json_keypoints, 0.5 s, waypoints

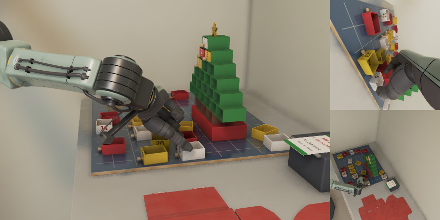R 662 -236 53, 70 0 -71, 0 100 0, 28, tips 20 23 149, 20 89 150, 8 52 90, -13 48 79. Base. Camera 460 -938 363, 22 93 -31, 97 -23 -1
{"arm": {"points": [577.2, -236.1, 138.6, 661.7, -260.1, 53.3, 661.8, -211.9, 53.5], "thumb": [20.0, 23.2, 148.5], "index": [19.6, 88.9, 149.9], "middle": [8.0, 52.1, 89.5], "ring": [-13.3, 48.3, 79.3]}, "base": [0.0, 0.0, 0.000]}

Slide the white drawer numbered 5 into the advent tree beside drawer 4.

{"arm": {"points": [577.3, -237.4, 121.2, 662.0, -261.2, 36.1, 661.8, -212.9, 36.2], "thumb": [20.1, 23.8, 148.5], "index": [19.5, 89.0, 149.8], "middle": [8.0, 52.2, 89.8], "ring": [-13.3, 48.5, 79.4]}}
